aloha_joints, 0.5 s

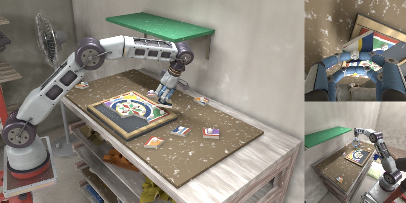R joints 11 41 60 15 96 133, 934 -54 101, -23 30 -93, -81 -58 1, 14, tips 18 -15 131, 18 15 130, -18 6 130, -18 -6 130. Torso joints 255. Base. Camera 405 -1126 712, 36 81 -47, 91 -41 0
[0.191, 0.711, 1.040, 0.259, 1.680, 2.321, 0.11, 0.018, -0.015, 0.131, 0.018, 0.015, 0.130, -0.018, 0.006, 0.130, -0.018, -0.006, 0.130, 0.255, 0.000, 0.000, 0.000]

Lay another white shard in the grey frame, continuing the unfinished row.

[0.138, 0.484, 1.435, 0.017, 1.616, 1.638, 0.00, 0.018, -0.005, 0.125, 0.018, -0.002, 0.121, -0.018, -0.008, 0.121, -0.018, 0.008, 0.121, 0.255, 0.000, 0.000, 0.000]
